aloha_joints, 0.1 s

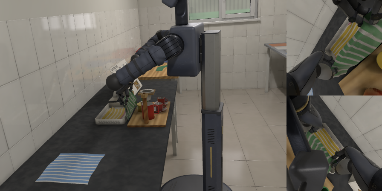R joints 88 45 -114 114 57 -51 53, 471 -138 156, -19 -10 -98, 85 48 -21, 0, tips 20 48 121, 26 59 126, 5 47 122, -10 43 56, -22 42 51. L joints 60 17 -89 105 35 -103 85, 437 35 122, -22 22 -95, -97 -11 20, 0, tips 17 -44 122, 23 -57 126, 9 -55 125, -10 -43 56, -22 -41 51. Torso joints 805. Base. Camera -317 1535 706, 36 -88 -31, -93 -36 -8
[1.048, 0.300, -1.560, 1.832, 0.610, -1.793, 1.492, 0.00, 0.017, -0.044, 0.122, 0.023, -0.057, 0.126, 0.009, -0.055, 0.125, -0.010, -0.043, 0.056, -0.022, -0.041, 0.051, 1.542, 0.784, -1.987, 1.987, 0.995, -0.887, 0.926, 0.00, 0.020, 0.048, 0.121, 0.026, 0.059, 0.126, 0.005, 0.047, 0.122, -0.010, 0.043, 0.056, -0.022, 0.042, 0.051, 0.805, 0.000, 0.000, 0.000]

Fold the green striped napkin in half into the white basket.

[1.058, 0.306, -1.551, 1.781, 0.613, -1.750, 1.452, 0.00, 0.019, -0.069, 0.109, 0.020, -0.041, 0.118, 0.005, -0.040, 0.117, -0.010, -0.043, 0.056, -0.021, -0.041, 0.051, 1.553, 0.745, -2.002, 1.916, 1.032, -0.853, 0.896, 0.00, 0.019, 0.069, 0.109, 0.020, 0.039, 0.118, 0.005, 0.041, 0.117, -0.010, 0.043, 0.056, -0.021, 0.041, 0.051, 0.804, 0.000, 0.000, 0.000]
